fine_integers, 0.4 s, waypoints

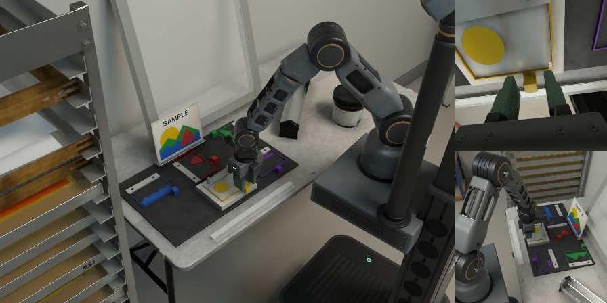R 369 267 63, 0 0 -100, -10 -99 0, 36. Base. Camera -363 1212 1206, 49 -58 -65, -76 -65 1
36896,26657,6298,-31361,1646,46,3596,0,0,0

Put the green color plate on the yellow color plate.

42601,19537,7064,-30999,-5020,64,3597,2,0,3
